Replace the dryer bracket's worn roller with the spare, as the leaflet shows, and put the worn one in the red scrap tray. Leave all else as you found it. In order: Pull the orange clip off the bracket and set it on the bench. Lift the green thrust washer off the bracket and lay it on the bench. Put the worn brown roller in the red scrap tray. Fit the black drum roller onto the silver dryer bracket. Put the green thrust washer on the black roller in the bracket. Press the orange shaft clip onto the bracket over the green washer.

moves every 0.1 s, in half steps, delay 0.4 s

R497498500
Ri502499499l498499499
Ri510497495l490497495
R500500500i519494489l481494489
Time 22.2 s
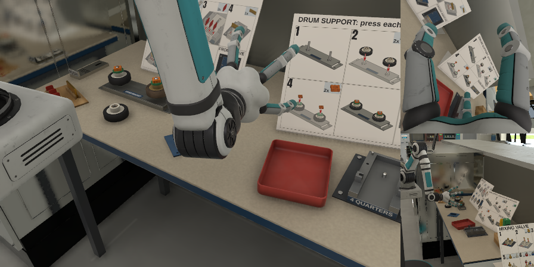C535 R521577405539513591592492462158t500410647i585472647m553573647r447573647l415472647e469471351

Ri518494489l482494489
Ri516495489l484495489
Ri512496491l488496491
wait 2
R497498500
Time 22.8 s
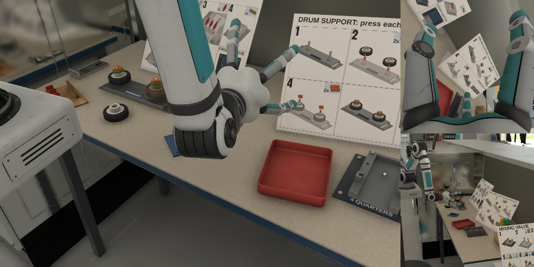C535 R521577405539513591592492462158t500410647i603466637m553573647r447573647l397466637e469471351

R492498506497492500500t500504500m498497500r502497500
R487498515494482498500t500507500m496494500r504494500
R479500532490468497500t500510500m494492500r506492500
R470502545484454497500t500510500m494492500r506492500
R464502556479442493500t500509500m494492500r506492500
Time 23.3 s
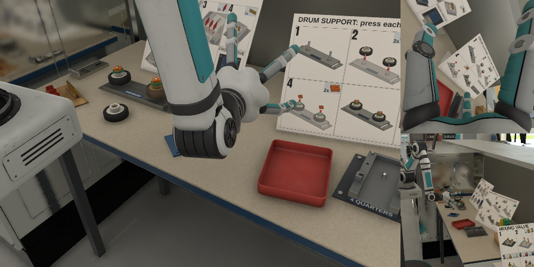C535 R521577405538514591592492463158t500410647i613463629m553573647r447573647l387463629e469471351

R459502562476436491500t500507500m494492500r506492500
R456502565475436487500t500505500m494491500r506491500
R458500564476438485500t500505500m494491500r506491500
R460498558479444485500t500506500m494491500r506491500
R466500550482452485500t500507500m493491500r507491500
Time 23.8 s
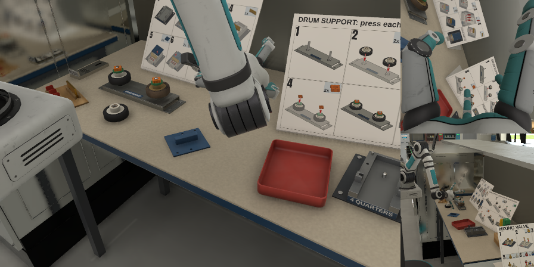C535 R513578416502525597599486502133t500425647i613463629m544560647r456560647l387463629e468470356

R475500536490464484500t500508500m493491500r507491500
R480500527497474482500t500508500m493491500r507491500
R478500526504474470500t500508500m493491500r507491500
R472498534509470458500t500508500m493491497r507491497
R464500543511466449500t500509500m493490493r507490493
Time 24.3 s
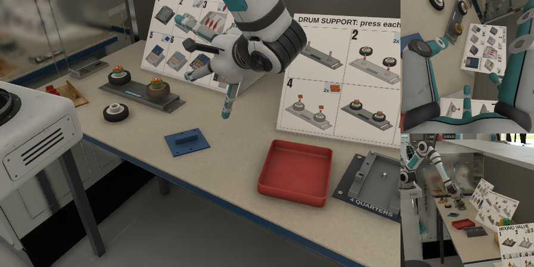C535 R502579431461546580582478553105t500435647i613463629m534547647r466547647l387463629e466469368

R459500549509462445500t500510499m493490489r507490489
R457500552503460443500t500510499m494491489r506491489
R456500557499460442500t500511495m494492492r506492492
R452502561496462442500t500511491m498497496r502497496
R449502564492462444500t500511489m498497499r502497499
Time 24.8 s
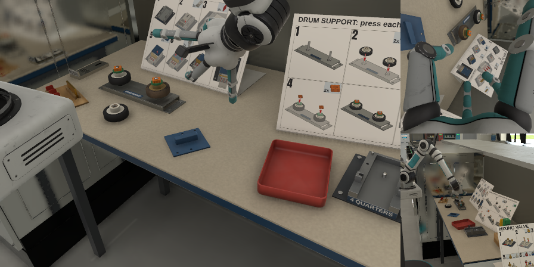C535 R495580441458557571552451570072t500448647i613463629m523532642r477532642l387463629e461466375

R447504567482460449500t500510491
R446508572473458454500t500508496m499498499r501498499
R447512573465456463500t500505499i498501502m495494496r505494496l502501502
R448514572459456471500t500497500i500500499m499500500r501500500l500500499
R451520568456454474500t500499499i500500499m501501501r499501501l500500499
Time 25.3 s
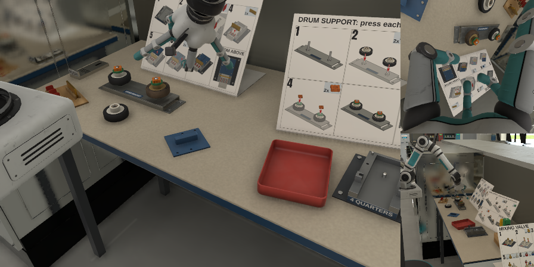C535 R483582457470579554493442581046t500466636i613463629m517524633r483524633l387463629e446459381

R451528566461450475500t500503498i501500499m501501501r499501501l499500499
R452540564472448474500t500510495i498501502m497495497r503495497l502501502
R454552558483450473500t500501500i501500500m501501501r499501501l499500500
R466564542495462478500t500498501
R478568523502476486500
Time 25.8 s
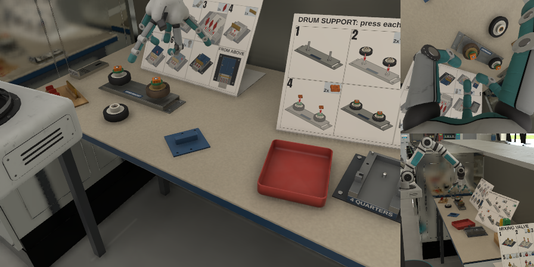C535 R469587475483598513445479581040t500469633i612464629m516522632r484522632l388464629e437462397

R492558506504488493500
R498542499
R501524496
R500512497
hold
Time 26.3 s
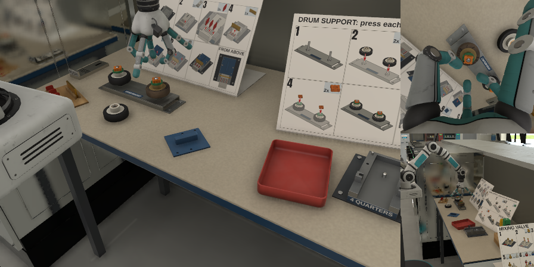C535 R460603487500600499418500558039t500472632i613463629m516522633r484522633l387463629e433472415

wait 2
R503498497
hold
R504496495
hold
R502496494
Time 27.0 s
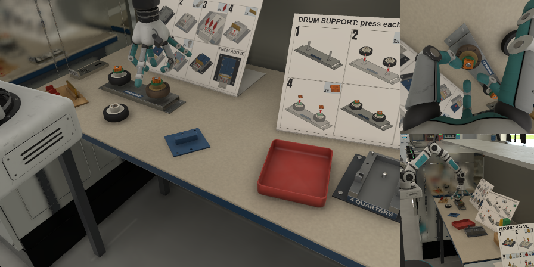C535 R460608487500600500418500557040t500472632i613463629m517523633r483523633l387463629e433475417

R501498496
hold
hold
hold
hold
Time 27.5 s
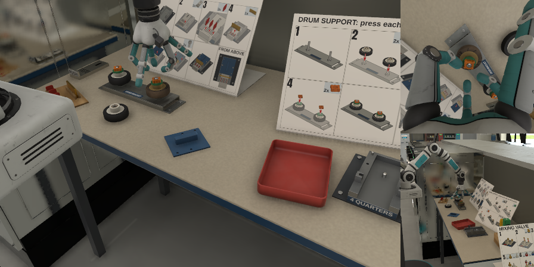C535 R461607487500600500418500558040t500472632i613463629m517523633r483523633l387463629e433475417

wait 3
R500498497
hold
hold
R496512499
R493528502
R494538501
R497538500
R500528497
R500516497t500502500m499498500r501498500
Rt500506500m497496500r503496500
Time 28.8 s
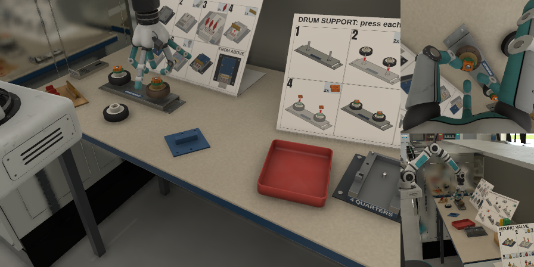C535 R460610487500600500418500558040t500472632i613463629m517523633r483523633l387463629e433476419

R500502497t500509500m495493500r505493500
Rt500510500m493491499r507491499
Rt500505500m496495499r504495499
Rt500502497i498500501m498498497r502497497l502500501
Rt500509491i496501504m495494493r505492492l504501504
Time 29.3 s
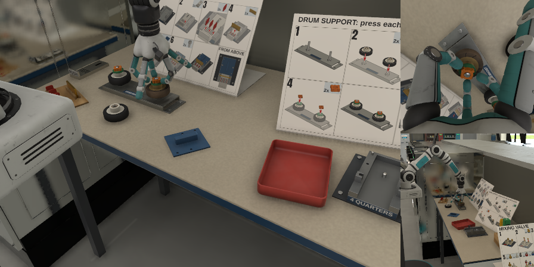C535 R459617487500600500418500558036t500474632i613463629m516521633r484521633l387463629e434480422

Rt500515486i494502505m492489488r509488487l506502505
R501492498t500514489i494502505m493490491r509488489l506502505
R500486497t500516489i494502505m492489491r510487489l506502505
R500482497i494502505l506502505
R500486497i494502504l506502504
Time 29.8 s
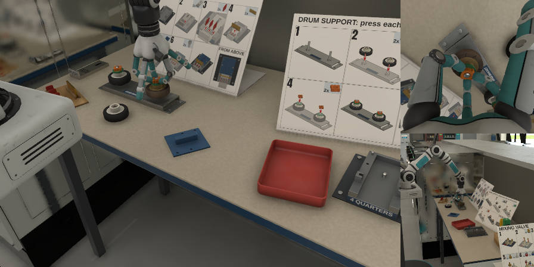C535 R459618487500600500418500558022t500481632i611464631m511515631r488516632l389464631e434480422

R501492498t500515488i494502504l506502504
R501490498i494502504m492488490l506502504
R500480497i493502504l507502504
R501474496
R501480496
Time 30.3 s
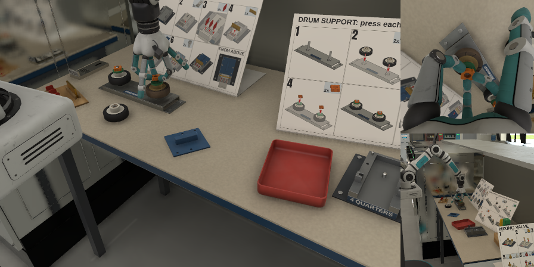C535 R459615487500600500418500558021t500482632i602467638m511515631r488516632l398467638e434479421

Rt500512491i496502502m493491493r507489492l504502502
Rt500510492i496502502m494492494r506490493l504502502
R501498498i496501502l504501502
R500496497
R499484489
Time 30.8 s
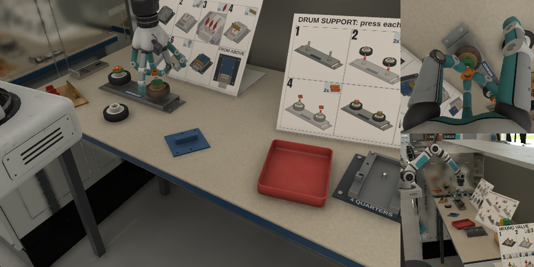C535 R459611487500600500418500558021t500482632i594469643m511515632r489516632l406469643e433477419

R495470475501500496500
R489466441509500489500
R480470411517500483500
R478480398518500484500
R479492400510500488500
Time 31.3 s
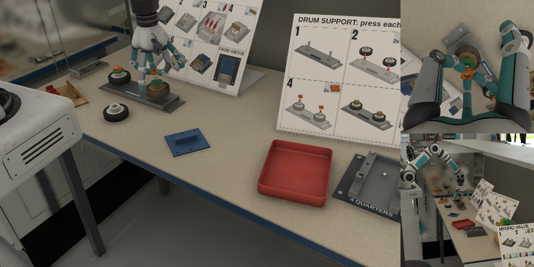C535 R459610487500600500418500558022t500481632i589471645m511515632r488516632l411471645e433476418

R481510404489502491500
R482524409469502490500
R483546421462502489500t500511492r507489492
R485566433466502488500t500513490m493490492r508488490
R490584453478502489500t500514489r509487489
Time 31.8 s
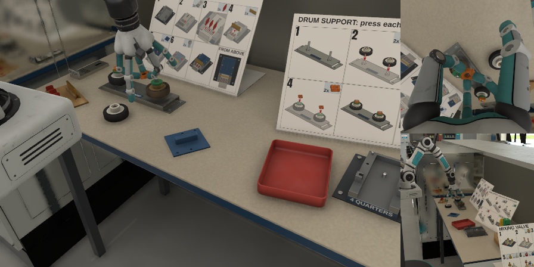C535 R455604466512599511419503558022t500481632i589471645m511515632r488516632l411471645e426461401

R494588469489502494500
R497576482m492489491
R499560489t500515488r509486488
R499542494
R500528497
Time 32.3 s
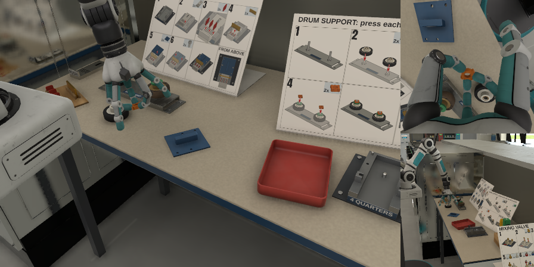C535 R451618446522597486421526556022t500482632i589471645m511515632r488516632l411471645e425467411

R500512500
hold
R501498498
hold
Rt500512491m494491493r507489491
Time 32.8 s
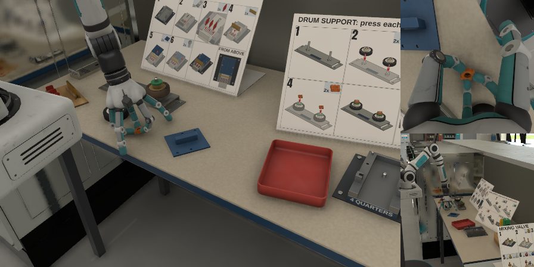C535 R450634444522596484422528556022t500482632i589471645m511515632r488516632l411471645e427477421

Rt500504497m498497498r503496497
Rt500499500m500501500r500500501
Rr500501500
Rt500499500m501501500r499501500
Rm501501500
Rt500497500m502503500r498503500
Rt500496500r497504500
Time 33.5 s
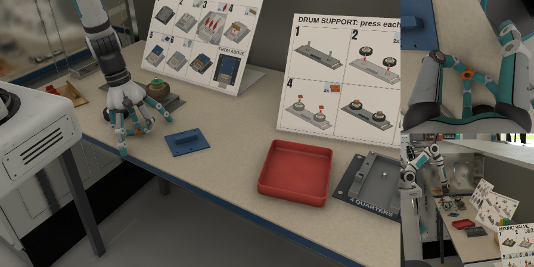C535 R450634444522596484422527556023t500481632i589471645m511515632r488516633l411471645e428477422

Rt500496499r497504500
Rt500499499
Ri502500499m501502500r498503501l498500499
R501486498t500496501i512496493m503505500r496506501l488496493
R501468498t500494501i513496492m504506500r494508501l487496492
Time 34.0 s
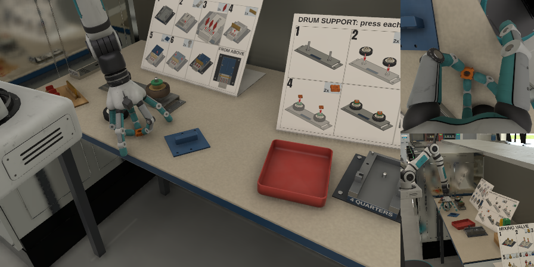C535 R450634444522596484422527556029t500477632i589471645m513518632r487518632l411471645e427477422

R501448498t500494501i513496492r497504500l487496492
R502430501i512496491m502503501r499501500l488496491
R506412515505500504500i510497492r501499500l490497492
R509402533511500506500i508497493l492497493
R515416551522498511500
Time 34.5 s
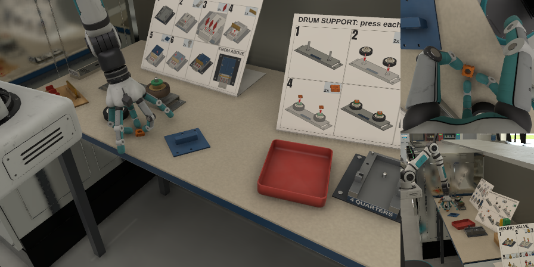C535 R450632444522596484422527556038t500474632i595469642m515521632r483523632l405469642e427475420

R517438564534496512500
R521462575535496511500
R522478580529498509500
R521494588508500509500
R521502593491500511500
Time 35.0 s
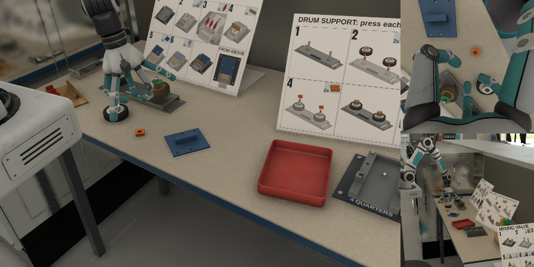C535 R452610451518598493420519557046t500469632i611464630m518525633r482526632l389464630e424462404

R521514593483500514500
R520524582483500517500
R513534553490500512500
R506542524498500506500
R502542504
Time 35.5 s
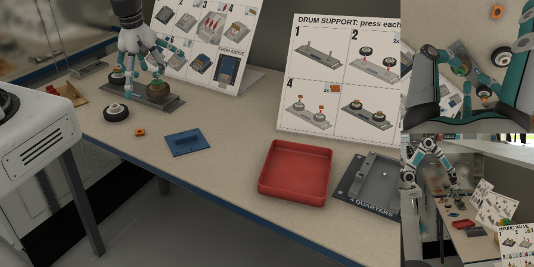C535 R457605475509599508418503558046t500469632i612463629m518525633r482526632l388463629e428465407

R501536498
R500524497
R501512498m499498500r501499500
R500506497t500504500m497495500r503496500
Rt500507500m495493500r505493500
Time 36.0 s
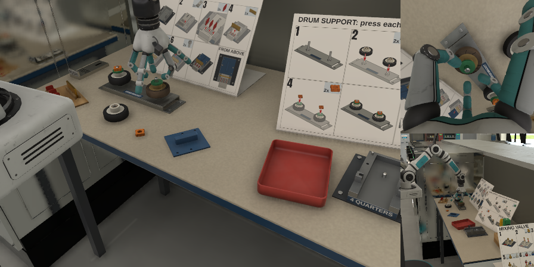C535 R459615487500600499418500558046t500469632i612463629m518525633r482526632l388463629e434479421

R501500496t500510500m497496500r506491500
Rt500505500m497496500r503496500
Rt500505500m499499500r500500499
Rt500501498m498498498r501498498
R500498497t500502497i497501503m498497497r503496497l503501503
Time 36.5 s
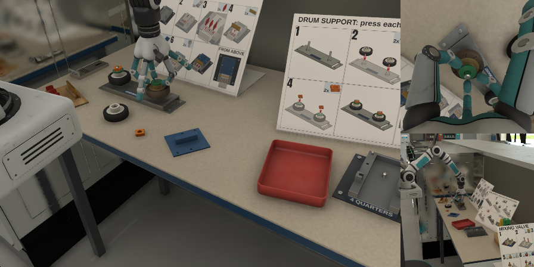C535 R459619487500600500418500558038t500473632i612463629m515521633r484522633l388463629e435481423

R500488497t500502498i495502504l505502504
R501476498i494502505l506502505
R503464497i494502505l506502505
R501458493i494502505l506502505
R502450476499500494500i494502504l506502504
R500450450496500489500i494502504r502497499l506502504
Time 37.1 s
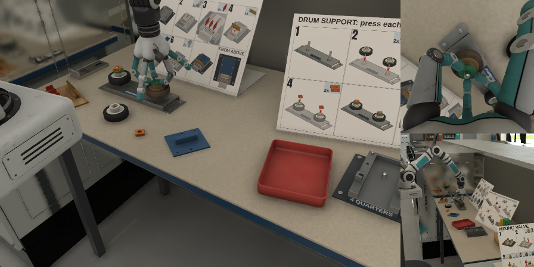C535 R459618487500600500418500558030t500477632i610464631m514519632r486519632l390464631e434480422

R498464415491500482500i494502504l506502504
R498488387488500477500t500503498i495502504m497498499l505502504
R498528389482500478500t500504497i494502504r502497497l506502504
R499562411481500482500i494502503m497497498r503496497l506502503
R500590443485500487500
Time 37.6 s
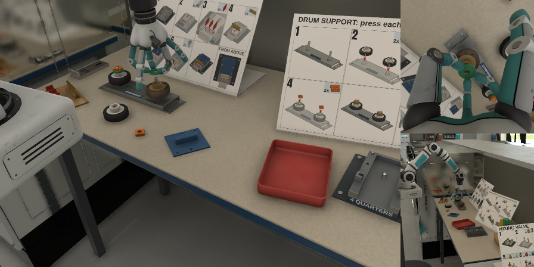C535 R459607482504600499418504558030t500477632i601467638m514518632r487519632l399467638e431472415

R500596466491500492500t500503498i496501502m498497498r503497498l504501502
R500586482i497501501r503496498l503501501
R500568490t500504497r503496497
R502546494
R501530496t500503498r502497498
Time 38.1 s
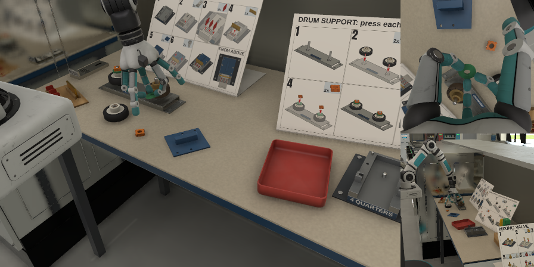C535 R459617458521597486421525556030t500477632i592470644m513519633r486519633l408470644e429471414

R500514497i502500500l498500500
Ri503499499l497499499
Rm498499499
Rt500505497i499500500l501500500
Rt500504497i499500500l501500500
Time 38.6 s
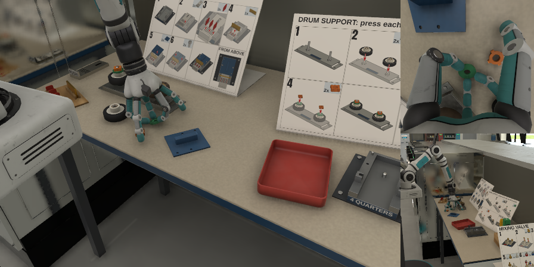C535 R460633456522596484421527555030t500477632i589471645m514519633r487519633l411471645e432481424

R501502498t500501499m500499500r501499500
R501500498t500499500i501500500m501500500r500501500l499500500
R500486497m501501500r499501500
R500468497t500499500r499502500
R501444498t500497500i507498496m502503500r498503500l493498496
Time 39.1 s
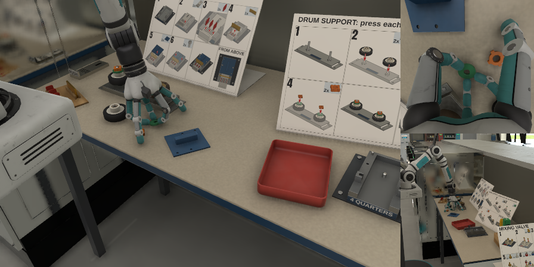C535 R459634456522596484421527555030t500476633i590470644m513518632r486518632l410470644e432482424

R502426501t500495500i513496492m503505501r497505501l487496492
R501406514503500503500i514495491l485495491
R500394531508500506500t500498500i512496491l488496491
R504410555513500513500i509497492l491497493
R503438578517500517500i507498494l494498495
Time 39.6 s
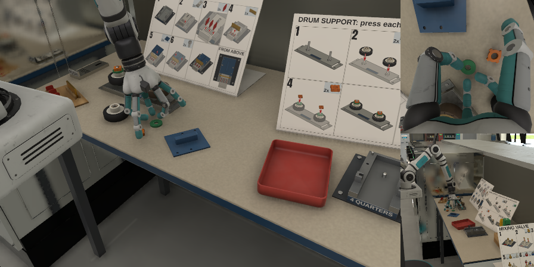C535 R459628456522596484421527555033t500474633i593470643m515519632r486519632l407470644e431477421

R505472598516500521500l496499496
R503500603512500523500
R504526583507500519500
R502542554507500514500l498499498
R502546523l498499498
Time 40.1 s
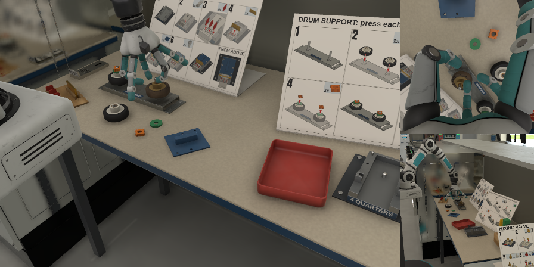C535 R459606468515599493419516557042t500470633i610464631m517523633r483523633l389464631e428467410

R502544504
R500542497l496499496
R500538497
R500526497
R501514496t500503500m499499500r501498500
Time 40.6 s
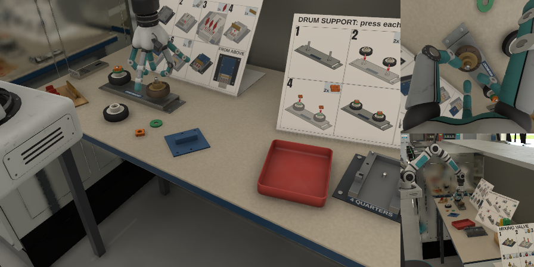C535 R459612488500600500418500558042t500470633i613464629m517523633r483523633l391465633e434477420

R501506496t500506500m497496500r503495500
Rt500509500m495493500r505493500
R501500498t500510500m493491500r506491500
Rt500502499m499498499r502498499l497499497
Rt500504495i496501503m497496495r504495495l499499499
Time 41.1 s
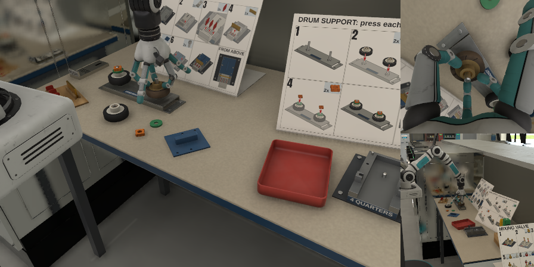C535 R459621487500600500418500558041t500471633i613464629m517523633r483523633l391465632e435482423

Rt500511489i494502505m493492490r507491490l501500501
R500496497t500512490i494502505m492491491r508490490l504501504
R501480496t500513492i494502505m492490493r508489492l506502505
R501462496i494502505l506502505
R500448497i494502504l506502504
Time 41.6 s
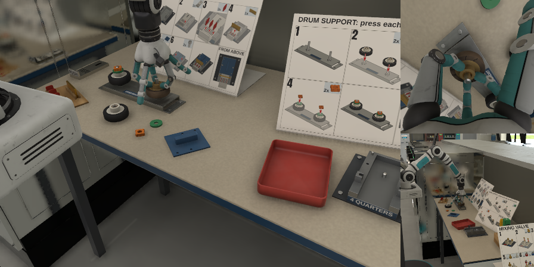C535 R459621488500600500418500558027t500479632i612464630m513517632r487517633l391465633e435483424

R500440497i494502504m492489491r509489490
R501438498499500502500t500512491i494502504
R504440495t500514489i493502504m491488490r510487489l505502503
R513442485500508500500i493502504l506502504
R524446468504518498500i493502504l506502503
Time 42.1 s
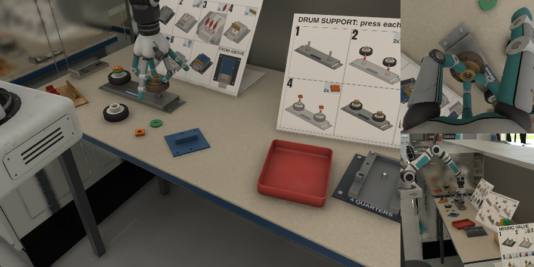C535 R459615487500600500418500558025t500481631i602467638m512517632r487517632l398467638e434479421

R543458445511532496500i494502503l504501502
R558470424521544494500
R567480413529550490500l503501501
R570486410531552487500
R572494407529554487500
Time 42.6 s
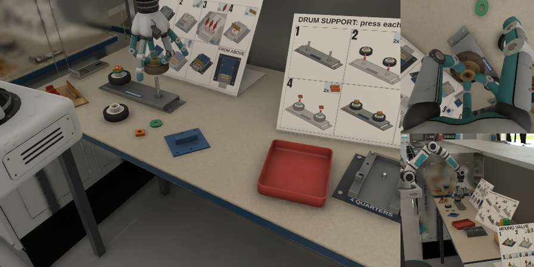C535 R462600485501600501422500563025t500481631i593470643m513517632r487517632l406469643e432470412

R576498402525558492500
R579498399517560498500
R583498397510560503500
R586498397506562505500
R585498394506564508500
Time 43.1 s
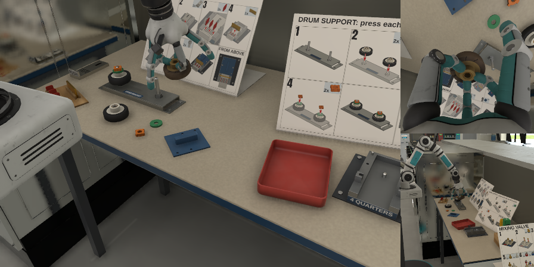C535 R479595463514596522457486589025t500481631i589471645m513517632r487517632l410471645e433459393

R587498395506562508500
R587498395505562507500
R584498398501562511500
R582500401496560520500
R579504407493556528500
